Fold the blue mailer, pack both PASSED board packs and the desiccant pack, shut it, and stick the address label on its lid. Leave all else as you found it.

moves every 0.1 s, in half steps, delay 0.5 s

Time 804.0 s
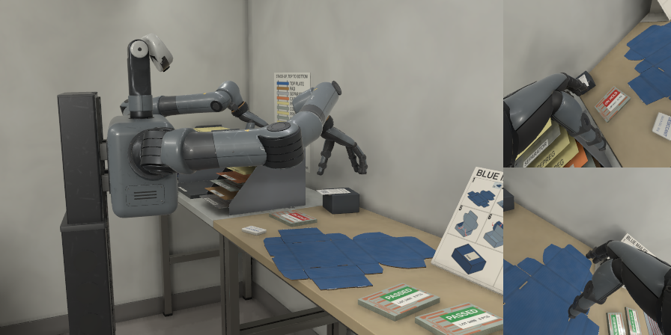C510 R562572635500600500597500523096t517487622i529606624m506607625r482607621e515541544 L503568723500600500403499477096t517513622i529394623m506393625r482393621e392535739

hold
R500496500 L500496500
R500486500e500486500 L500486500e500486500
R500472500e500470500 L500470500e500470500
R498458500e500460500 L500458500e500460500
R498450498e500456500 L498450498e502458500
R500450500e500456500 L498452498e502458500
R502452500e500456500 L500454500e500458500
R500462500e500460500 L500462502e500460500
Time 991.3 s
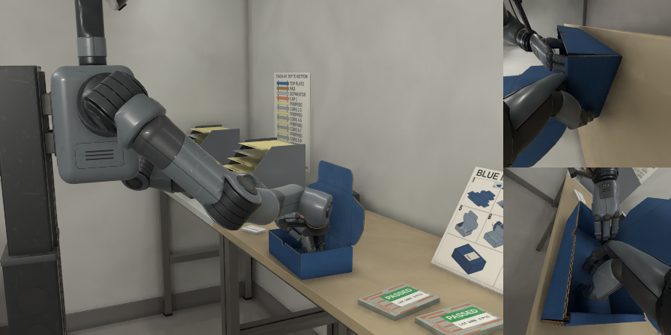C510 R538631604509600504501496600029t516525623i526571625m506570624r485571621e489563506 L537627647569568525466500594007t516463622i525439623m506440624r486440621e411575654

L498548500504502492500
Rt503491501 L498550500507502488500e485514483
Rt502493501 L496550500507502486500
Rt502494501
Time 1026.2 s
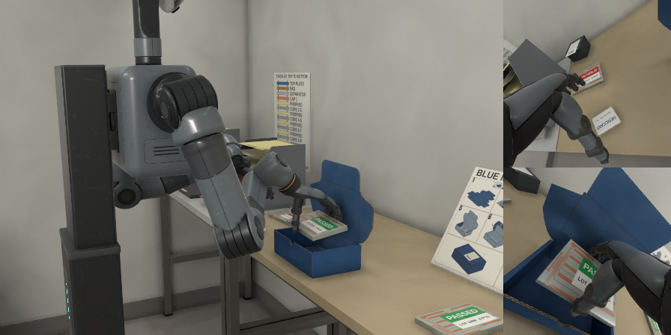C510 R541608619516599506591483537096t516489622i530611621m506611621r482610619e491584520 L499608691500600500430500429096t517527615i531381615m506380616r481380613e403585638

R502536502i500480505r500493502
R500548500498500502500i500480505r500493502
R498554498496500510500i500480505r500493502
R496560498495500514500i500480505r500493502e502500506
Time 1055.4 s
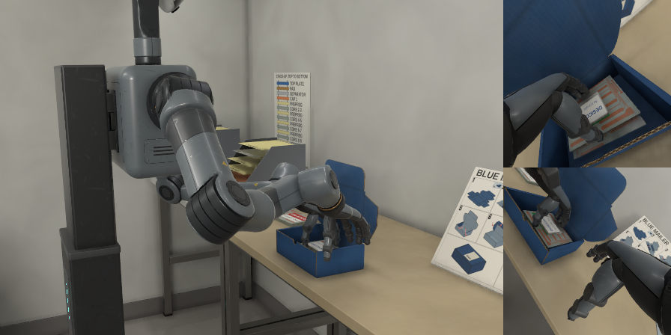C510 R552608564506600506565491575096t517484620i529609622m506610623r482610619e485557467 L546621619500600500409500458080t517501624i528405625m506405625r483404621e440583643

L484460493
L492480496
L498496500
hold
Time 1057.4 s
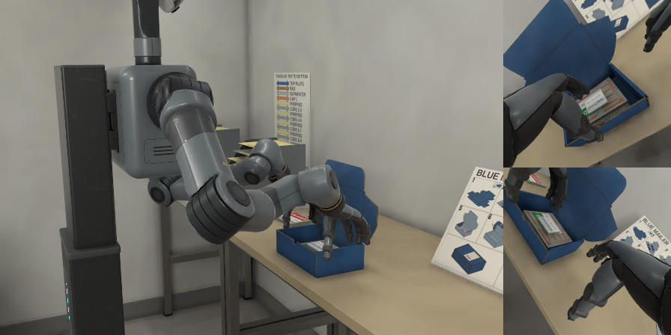C510 R552608564506600506565491575096t517484620i529609622m506610623r482610619e485557467 L532604613500600500409500459080t517501624i528405625m506405625r483404621e434585643

hold
hold
hold
hold
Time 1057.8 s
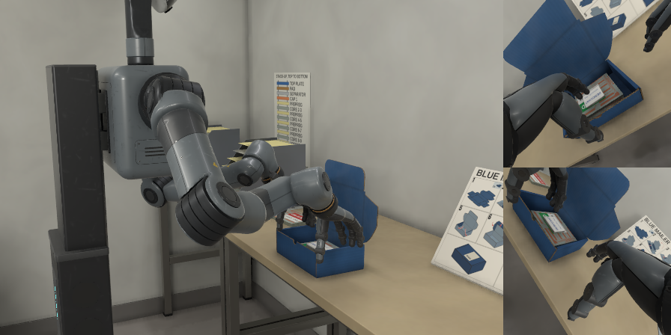C510 R545608561506600506565492575096t517484620i529609622m506610623r482610619e480557465 L525605610499600499409499459080t517501624i528405625m506405625r483404621e428585640

hold
hold
hold
hold
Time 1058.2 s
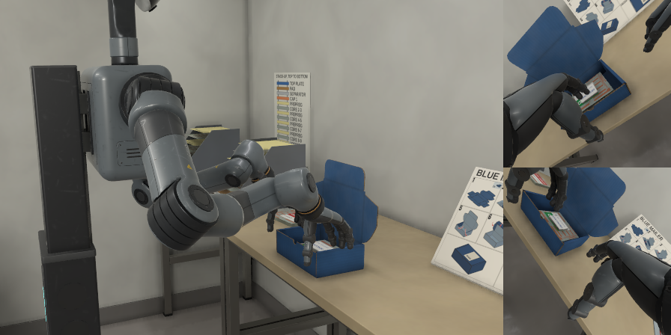C510 R540608556506600506567491574096t517484620i529609622m506610623r482610619e471557461 L522604606500600500408500461080t517501624i528405625m506405625r483404621e424585637

hold
hold
Lt502499500i500499500
Lt526484501i501487496m500493500r500498500
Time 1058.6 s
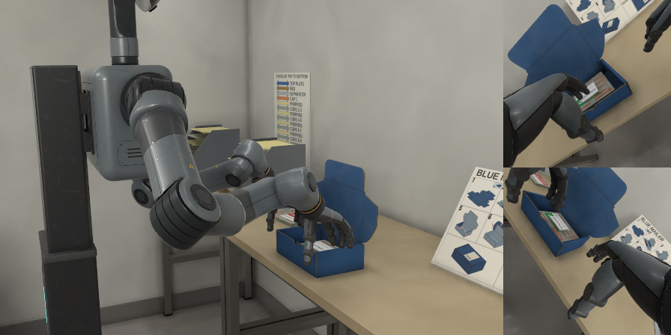C510 R540607557507600506566491574096t517484620i529609622m506610623r482610619e472557461 L521604606500600500408500460080t517501624i528405625m506405625r483404621e424585637

Lt551458491i503472489m500478499r499486498
Lt555433473i504463480m500461491r498475493
Lt527420456i504466476m500454480r496459480
Lt492432458m500466479r497469483
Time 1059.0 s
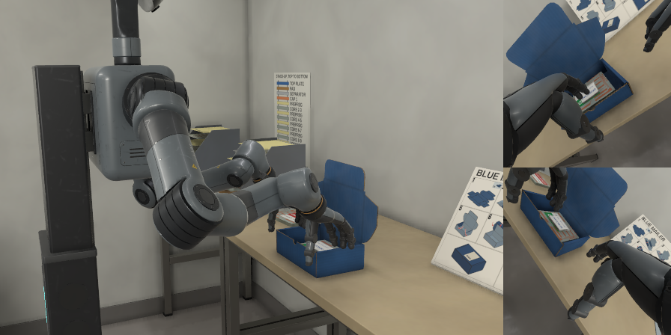C510 R540608557506600506566491574096t517484620i529609622m506610623r482610619e472557461 L521604606500600500408500460080t517501624i528405625m506405625r483404621e424585637

Li501490490r498479484
Lt486485491i500498498
Lt493499503i499506506m500514511r500502501
Lt494509512i498513512m500569521r504542521
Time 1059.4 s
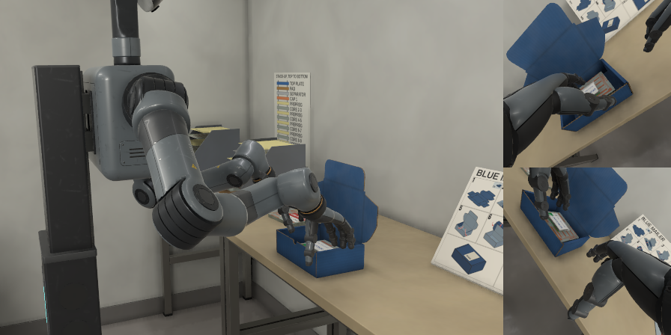C510 R540608557506600506566491574096t517484620i529609622m506610623r482610619e472557461 L522604606500600500408500460062t575453609i531373611m506374621r481386617e423585637

Lt487516516i497525519m500605490r508590506
Lt478518514m500589452r508596461
Lt481513507m500544442r504561443
Lt488506502i499508504
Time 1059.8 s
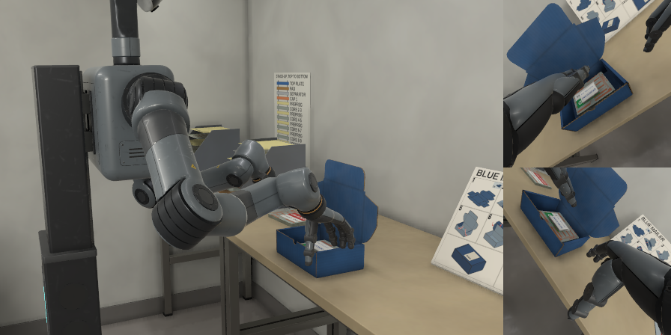C510 R540608557506600506566491574096t517484620i529609622m506610623r482610619e472557461 L521604606500600500408500460029t562399575i533358597m506349603r478358600e424585637

Lt496506503i499507503r500501485
Lt498503502m500500496r500500494
Rt502502501i500501500 Lr500499496
Rt527518503i501509496m500505500r500501500 Lt499501501m500500499
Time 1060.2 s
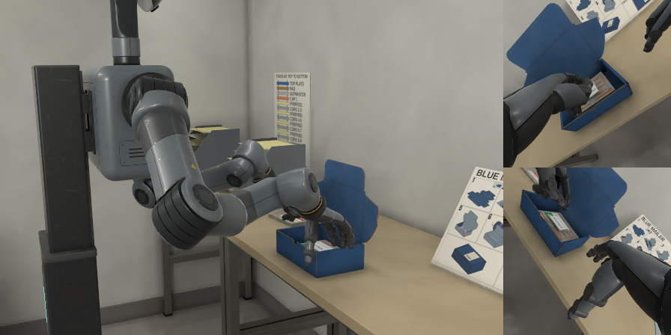C510 R540608557506600506566491574096t517484620i529609622m506610623r482610619e472557461 L521604606500600500408500460000t544416592i530382617m506458586r487458590e424585637

Rt554549494i502517491m500517496r499509497 Lt499501500
Rt558578475i503525482m500526492r498516493
Rt527591457i503523481m500530485r497527483
Rt489577458m500522486r497525482
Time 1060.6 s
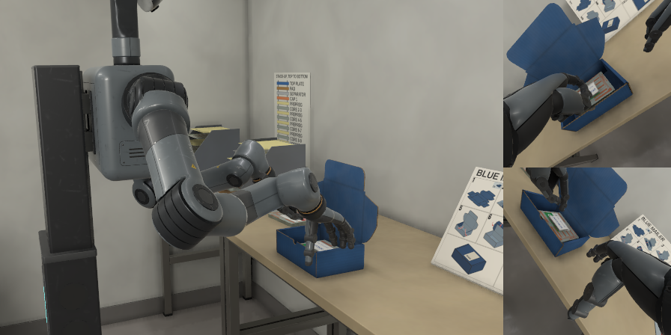C510 R540608557506600506566491574096t517484620i529609622m506610623r482610619e472557461 L521604606500600500408500460000t536422595i530390620m506460565r487463561e424585637

Rm500514489
Rt485516492
Rt493501503i500499500m500487510r500497503
Rt494491511i499488510m500436521r504458522
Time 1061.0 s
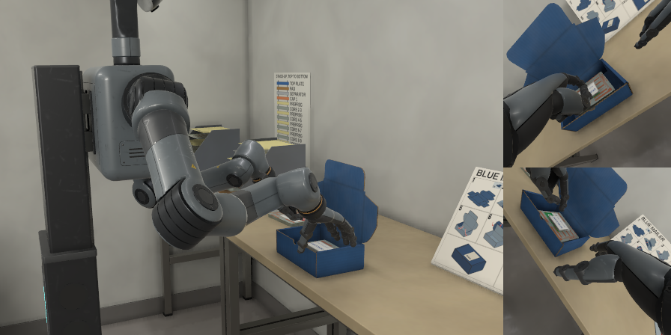C510 R540608557506600506566491574073t579541609i532629610m506632618r481622615e472557461 L521604606500600500408500460000t535423595i530390620m506460564r487462560e424585637

Rt486485516i498479515m500398491r508409506
Rt478480515i498483511m500410449r508402461
Rt481486509i499489506m500454441r504438442
Rt487493503i500497501m500491464
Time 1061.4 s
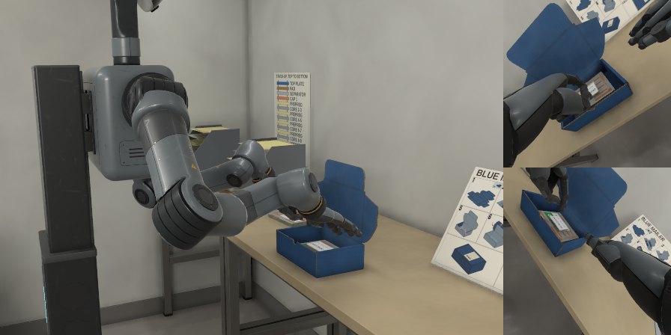C510 R540608557506600506566491574026t562601575i533637603m506650605r478643599e472557461 L521604606500600500408500460000t535423595i530390620m506460564r487462560e424585637

Rt495495501i500498500
Rt498497501i500499500m500500497r500500494
R502492508i500502499r500501496 L502498504502498494500
R507470526500496500500t499499501 L507492510509492476500
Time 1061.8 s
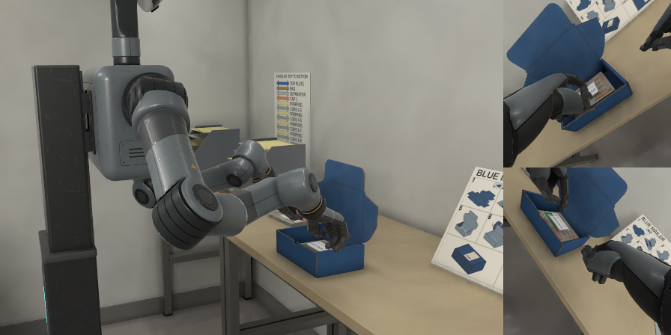C510 R540608557506600506566491574000t545584593i530614620m506542586r487541590e472557461 L521604606500600500408500460000t535423595i530390620m506460564r487462560e424585637

R510448545502492498500t499500499 L511488517514488463500
R511438553502492498500 L511488519516486459500
R513434557502492500500 L511488521516486457500
R515430559502492500500 L513488519516490455500
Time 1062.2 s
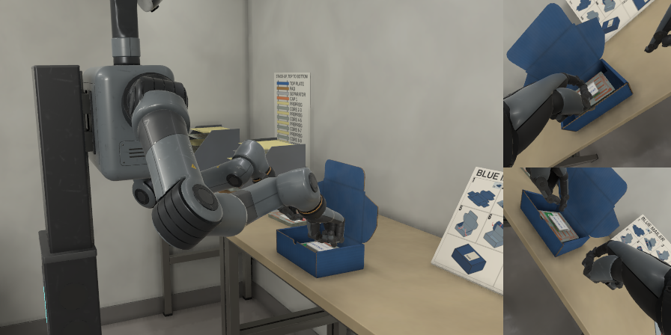C510 R540607557506600506566491574000t536578595i529606623m506540565r487537561e472557461 L522604606500600500408500460000t535423595i530390620m506460564r487462560e424585637

R515430559502490498500 L513488519516496455500e478492531
R513432559504490498500 L513490521514506457500e480486545
R513432561504492500500 L513490521514516459500e479480557
R513430561502492500500 L511492521512526463500
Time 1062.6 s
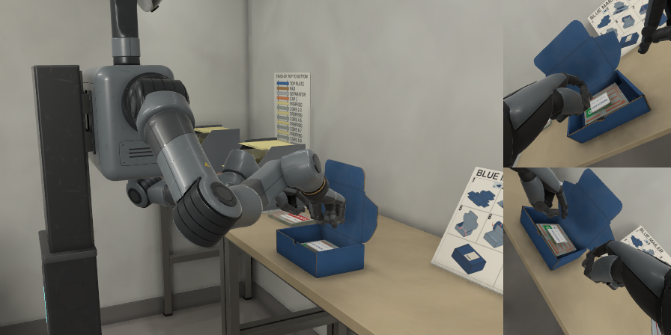C510 R543596567507599507563490577000t535577594i529607623m506540565r487538559e480557465 L525601610526596511416528453000t535423595i530390620m506460564r487462560e418585640

R515432559502492498500 L509494518512532467500
R519436559502492498500 L509494518512534469500
R523440563502492500500 L511494519511536471500
R531450566 L511496519509536470500
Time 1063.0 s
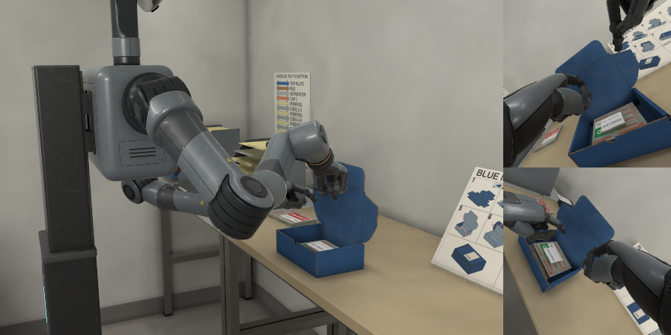C510 R546581580507599510557488581000t535577594i529607623m506540565r487538559e493557473 L529598615556580521431559458000t535423595i529390620m506460564r487462560e413584646

R539462568502498498500 L515498521509536470500
R546476572 L523502525511536471500
R545498566 L535510528509530474500
R536526550500500500500 L551526531505522482500
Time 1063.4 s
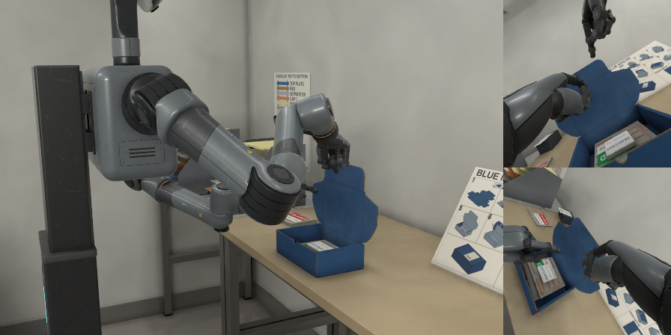C510 R550567593507599511552487584000t535577594i529607623m506540565r487538559e506554485 L532595618578562511441578480000t535423595i529390620m506460564r487462560e410577660

R524544531 L555532529502512492500
R517542517 L545526520
R510528508 L528518509
L512508505
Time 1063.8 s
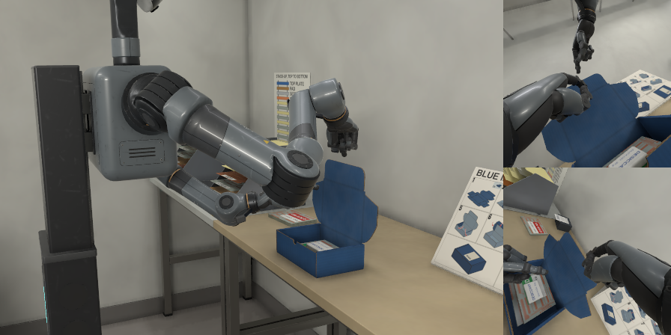C510 R559560608507599512551486585000t535577594i529607623m506540565r487538559e517550501 L536595623590543494457590501000t535423595i529390620m506460564r487462560e415566673

R498502500
R498500500
hold
R496506498 L500498498
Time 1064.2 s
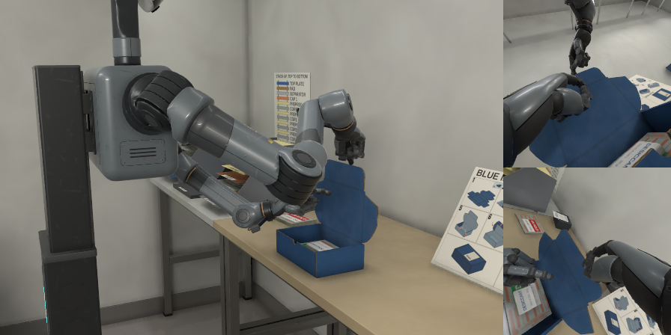C510 R564567615507599511551487585000t535577594i529607623m506540565r487538559e518551509 L546600628592537488463593505000t535423595i529390620m506460564r487462560e427563674

R486518491 L500494498
R473522483502498500500 L500492498500498500500
R453512476502498498500 L502494500
R439504469504500496500i500503498
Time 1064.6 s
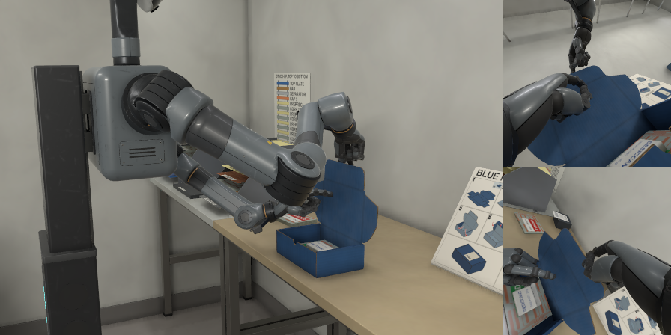C510 R564569615507599512551486585000t535577594i529607623m506540565r487538559e518552509 L547601628592538488463593505000t535423595i529390620m506460564r487462560e429563673

R435506469506500496500i500503498 L500498498
R441512473512500495500i500503497 L494500496
R451522478518500491500 L492502496
R459528480523500487500i500502497 L494502498
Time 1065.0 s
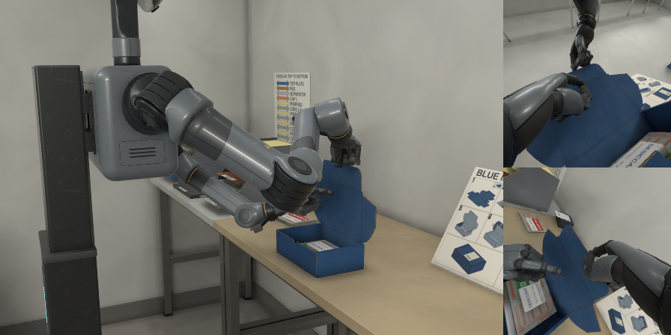C510 R560572613507599513550485585000t535577594i529608623m506540565r487538559e516554506 L548600628592538488462593505000t535423595i529390620m506460564r487462560e429563673

R465532484525498485500i500500498 L496502498
R471534489525498485500i500499499 L500502500
R472538491527498485500i499494501 L502506502
R474540493527498485500i499493503 L504514502i500500501
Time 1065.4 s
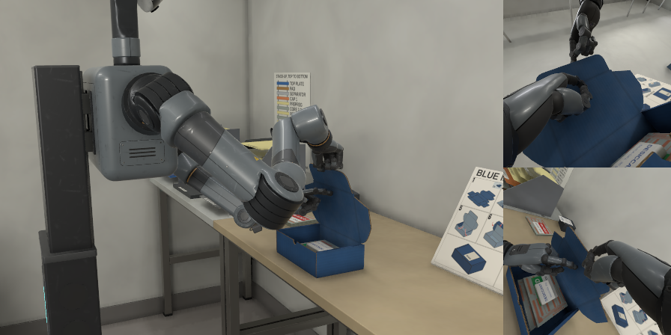C510 R547574607512597520550477584000t535577594i530611621m506540565r487538559e508560496 L547600627592538488463593505000t535423595i529391620m506460564r487462560e428563673

R478544495525498485500i499488504 L504520502
R484550497525498483500i499491504 L500526500i500502501
R488560497527498483500 L490530496i500502501
R494566500527498483500i499492504 L475532489
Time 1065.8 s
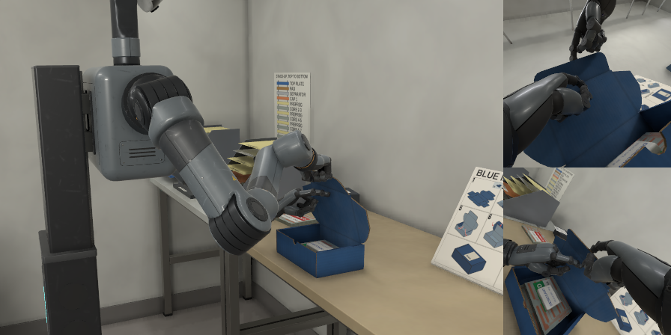C510 R541580604522590537546457577000t535577594i530617616m506540565r487538559e493568487 L545601627592537488464593505000t535423595i529391620m506460564r487462560e427563673

R502564504523500485500 L461530482i500501500
R508558506519502489500i499490505 L451526486
R512548507 L436524503
R514536507i499491504 L429516522500498504500i500499500
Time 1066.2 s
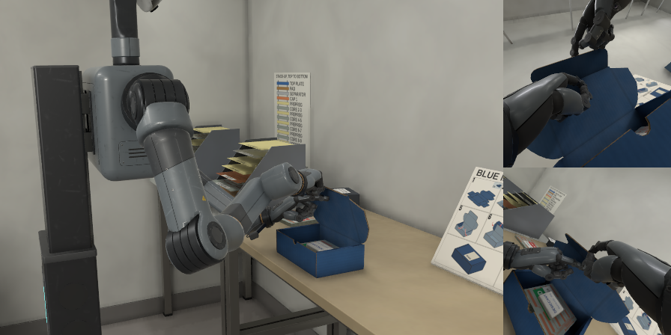C510 R537587604530580552541440569000t535577594i530614617m506540565r487538559e473577484 L545604626592536488464593505000t535423595i530389620m506460564r487462560e428564672

R514528505 L438504541499492512500
R510522502i499492503 L453494554497488520500
R504516500 L471486559497484526500
R497510488 L485482557499484528500
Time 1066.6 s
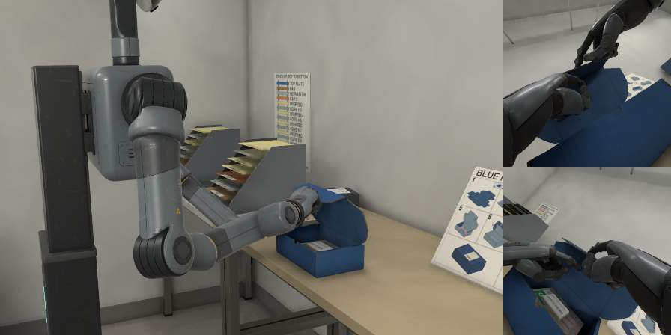C510 R536598605538564566532423556000t535577594i530613619m506540565r487538559e457583491 L537611623592538489463593505000t535423595i529391621m506460564r487462560e424567671

R486500457 L495480554499484526500
R493492432494508504500 L497480554497484526500
R524494419489520511500i500497501 L497478552497482526500
R552498422485528515500i500504499 L497478552499482526500
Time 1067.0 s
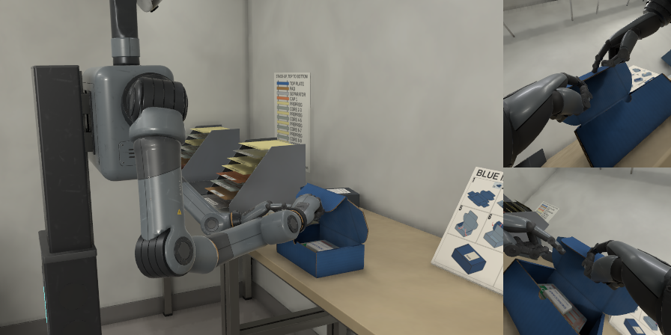C510 R538603606539563567532423555000t535577594i530610620m506540565r487538559e457584493 L522612634588548494452588501000t535423595i530390621m506460564r487462560e411562677

R568502427481532517500i501506498 L499480556499484526500e485468515
R573504432479534519500 L501482556499484526500e495462520
R577504434481536519500 L507480558499482528500
R579504444481534517500 L513486555497484526500
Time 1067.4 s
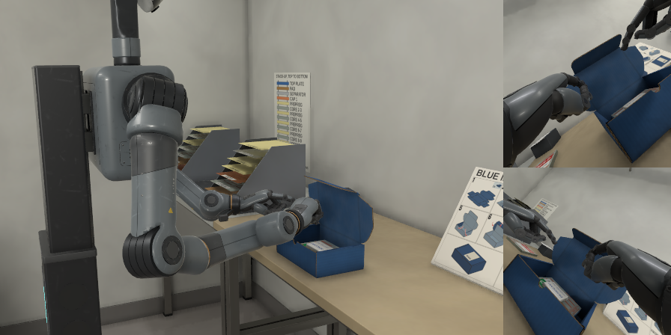C510 R537602595540566563536425555000t535577594i529604623m506540565r487538559e453581487 L521608646576565503435576492000t535423595i530390621m506460564r487462560e402555682

R578508464485526513500 L526492549499486520500
R573510486490518509500 L536498542499490514500
R558510505494510504500 L537504530
R535506514 L527504515
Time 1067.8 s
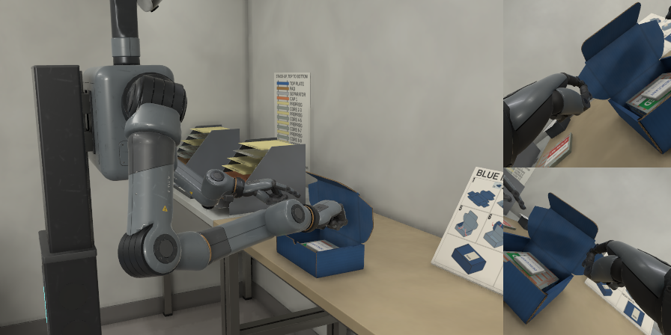C510 R550602581543578546556437554000t535577594i529609621m506540565r487538559e451580485 L520605656563577510424563484000t535423595i530390621m506460564r487462560e399548685

R514502509 L512502505
hold
L498498498
hold
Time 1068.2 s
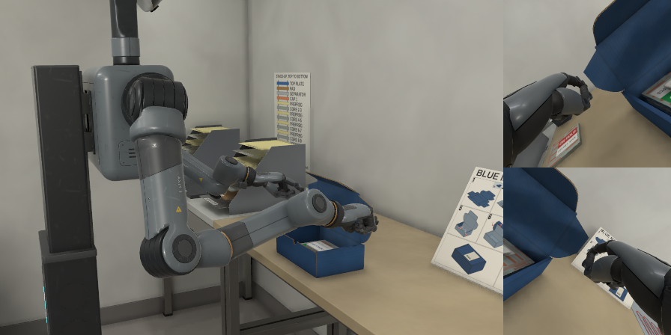C510 R568604572542587528573450547000t535577594i529610621m506540565r487538559e460582490 L526603668548587514417550475000t535423595i530390621m506460564r487462560e404544688

R500502508 L504502496
R493504526e499506516 L509506484e514506499
R484506533 L509506476
R479504523 L503504476
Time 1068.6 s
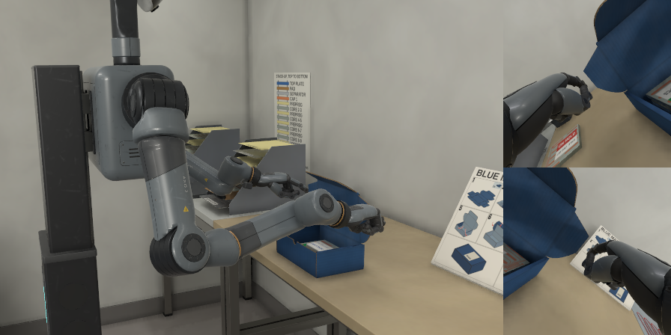C510 R571605573542587527573450547000t535577594i529610621m506540565r487538559e464583494 L528604669548587514417550475000t535423595i530390621m506460564r487462560e406545687

R476502509 L491502478
R470500501 L481500475i500499499
R464500502 L478500469
R458502508500498500500i500502499 L478500461i500499499
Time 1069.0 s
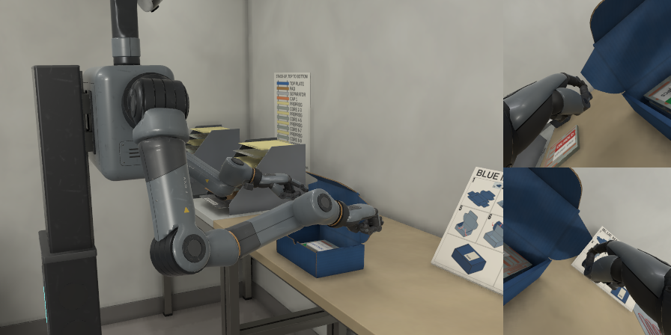C510 R570606577542586527573450547000t535577594i529610621m506540565r487538559e464584495 L529605667548587514417550475000t535423595i530390621m506460564r487462560e407546687

R453502514 L480500453i500498499
R455502518i500503499 L484500451i500498499
R459502524 L490502451e508510494
R462502532 L498502450
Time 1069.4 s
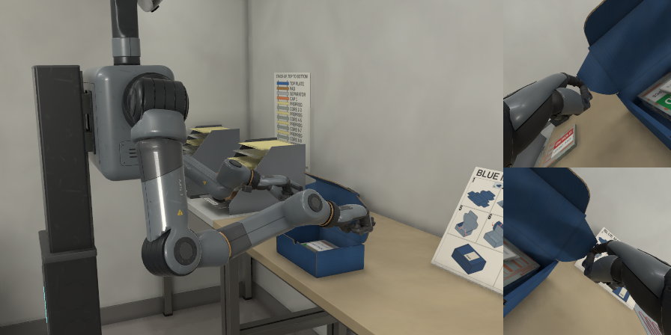C510 R565606578542587527573450546000t535577594i529608621m506540565r487538559e459585497 L527605663548587515418550474000t535423595i529391621m506460564r487462560e407547686

R466498534498494502500 L504496452500506502500
R475490527496484504500 L504488464500516506500
R490482505501478512500 L498482490490522505500i500499500
R512480467519484529500 L485478529466516504500
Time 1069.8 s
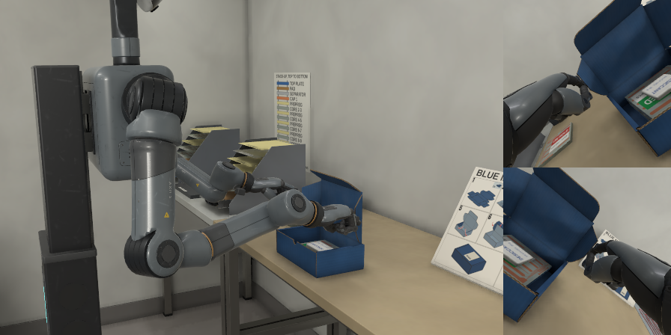C510 R555607580542586527573450546000t535577594i530610621m506540565r487538559e451586499 L522605654548587514417550474000t535423595i529390620m506460564r487462560e405549685

R535482448532490544500 L481482561446508503500
R554484457538494548500i500500499 L500488572440504503500
R567488479540496550500 L527494569438504503500
R572492512537496552500i500499500 L552496551438504503500i500501500
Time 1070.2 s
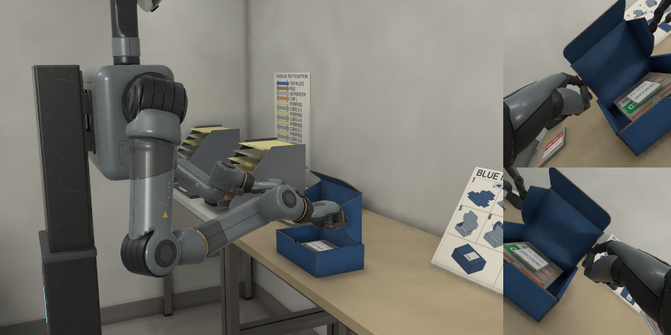C510 R549606586538588529571452552000t535577594i530610621m506540565r487538559e449586499 L523604646547588510414548480000t535423595i530390620m506460564r487462560e408551684

R560492537538496550500 L565494521438504503500
R533492556538496550500 L565492487438504503500
R503494564532498542500 L552492461450502504500
R481494563517498523500 L537494446474500501500
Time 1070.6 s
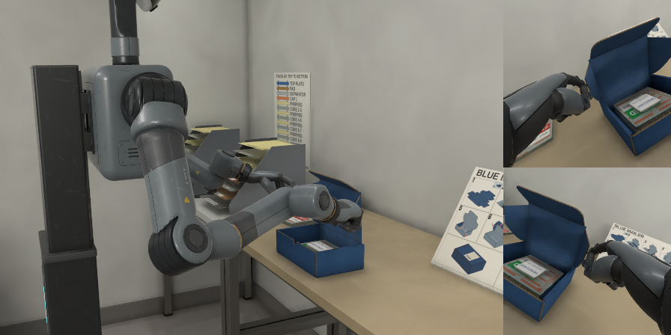C510 R555602578513587548579462548000t535577594i530611620m506540565r487538559e466577481 L521601655545587478412538471000t535423595i530389620m506460564r487462560e399541688

R467498552 L519498445
R464502530502500498500 L500502454502500498500
R463506510502502494500t500499501 L484506465504500496500
R462508500500502492500t501499501 L475508471506500494500
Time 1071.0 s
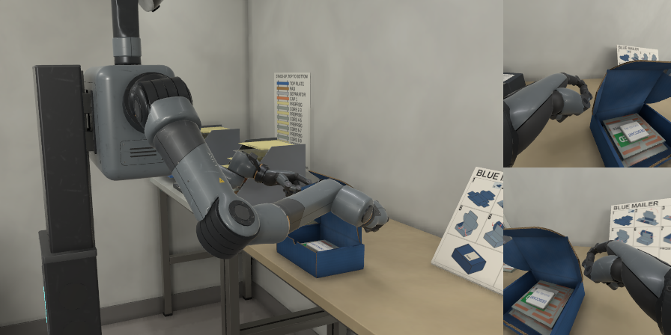C510 R566600586481568571589481542000t535577594i530610620m506540565r487538559e487568481 L534599659541568439410518460000t535423595i530390620m506460564r487462560e408546687

R460512496501500488500 L469512470508500490500
R458518490503500480500t501498502 L465516474515500485500t501501501
R461522486503500474500t501497504 L465522476517500481500t501503503
R463526486503502474500t501497505 L467526478519500481500t501504504
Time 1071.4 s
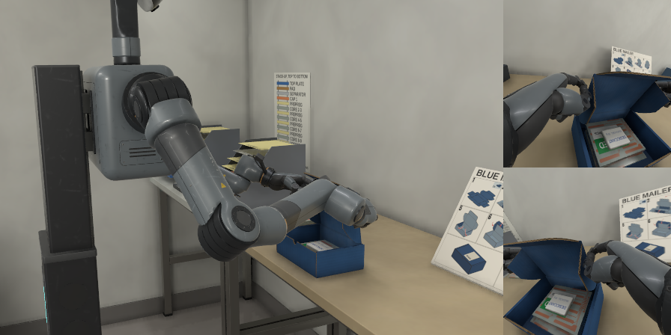C510 R561599596474560575590486542000t535578594i530610620m506540565r487538559e487572487 L538598648541560431410513458000t535423594i530390620m506460564r487462560e413550685

R467532488501502476500t501496506 L469530482519498481500t501504505
R470536491501502476500t501496507 L473534485517498483500t501505506
R474536493501502476500t501495507 L477536487517498483500t501505507
R480536495501502478500t501495507 L483536489517498485500t501505507
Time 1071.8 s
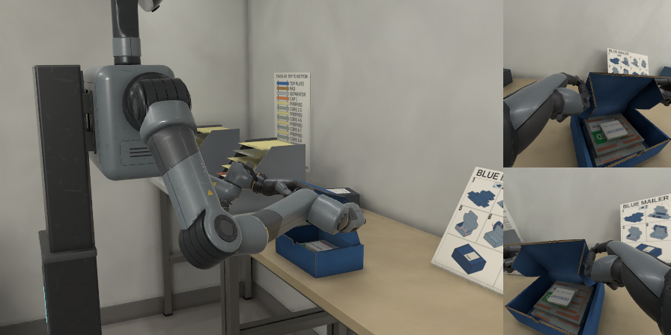C510 R553603594483562577588475540000t535579591i530610620m506540565r487538559e479574484 L532602643547562437412524459000t535420591i530390620m506460564r487462560e404558679

R484536495501502480500t501494507 L485536489515498487500t501505507e486542411
R486536497501502480500 L489536489515498487500t501505508e492536414
R490530500501500484500t500494507i500499501 L492532492512498491500t501506508e497526434
R494518504498500492500 L496518494e502512466
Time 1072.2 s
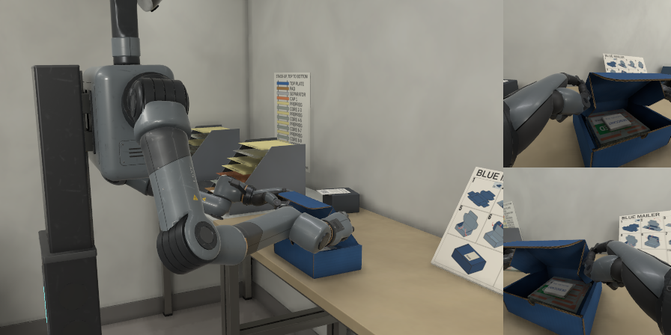C510 R547609591496562579583459537000t535579592i530610620m506540565r487538559e470576481 L526608641556562445417541461000t535421591i530390620m506460564r487462560e393572663

Lt501506507i500501501e502502492
R498504506 L502506496502502500500t501506507
Rt501495507i500498501
L502504494i500502501
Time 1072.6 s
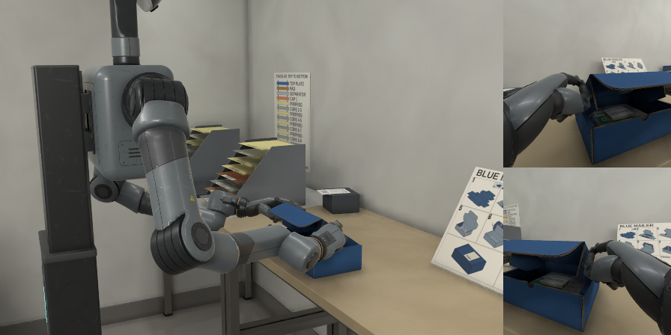C510 R545616590506559580577446534000t535578593i530611620m506540565r487538559e467576480 L523614640565560452424553464000t535422593i530389620m506460564r487462560e390582644

L504500502512512503500
Rt501496506i500499500 L505494520532542508500t501506507
L508486536550568510500t501505507
L512480545557578513500i500501500e582404666
